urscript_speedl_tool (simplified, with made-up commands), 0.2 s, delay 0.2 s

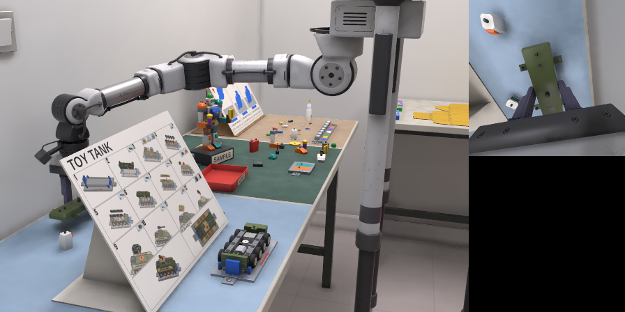R -366 471 1201, 0 100 0, -93 0 37, 45. Base. Camera 520, 0 28 96, 100 -1 0

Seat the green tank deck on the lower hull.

speedl(in_tool([0.005, -0.089, -0.262, 0.00, 0.00, 0.00]), a=5)
rq_move(173)
set_base([0.000, 0.000, 0.00])
